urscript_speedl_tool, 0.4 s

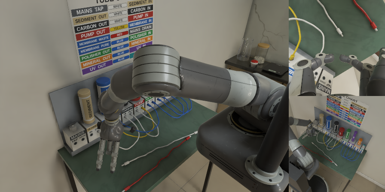R -149 743 694, -7 99 9, -14 8 -99, 14, tips 0 -19 158, 30 124 157, 0 17 160, -30 125 157. Base. Camera 1715, 0 55 84, 100 0 0

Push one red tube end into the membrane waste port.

speedl(in_tool([0.142, 0.186, 0.004, -0.26, 0.07, -1.25]), a=5)
rq_move(232)
set_thumb([0.000, 0.000, 0.000])
set_index([0.000, 0.000, 0.000])
set_middle([0.000, 0.000, 0.000])
set_ring([0.000, 0.000, 0.000])
set_base([0.000, 0.000, 0.000])
